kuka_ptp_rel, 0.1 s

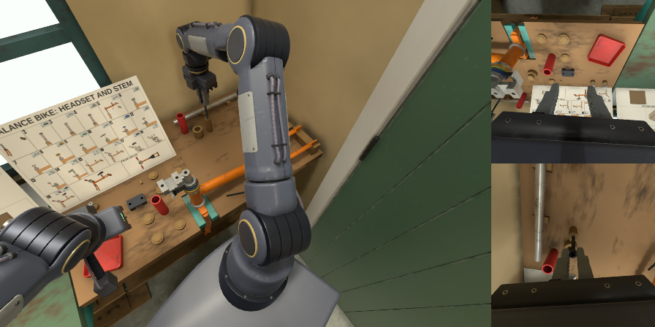R joints 28 39 6 65 -24 69 -104, 532 -471 940, 0 0 -100, -100 5 0, 12. L joints -45 13 4 125 -41 40 55, 338 -3 1023, 40 -16 -90, 37 93 0, 45. Torso joints 511. Base. Camera 16 -57 1512, 34 -43 -84, -78 -62 0

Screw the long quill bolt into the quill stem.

R: PTP_REL {A1 -0.43, A2 -1.07, A3 0.13, A4 -0.55, A5 0.15, A6 1.69, A7 -0.08}
R: GRIP(0.0)
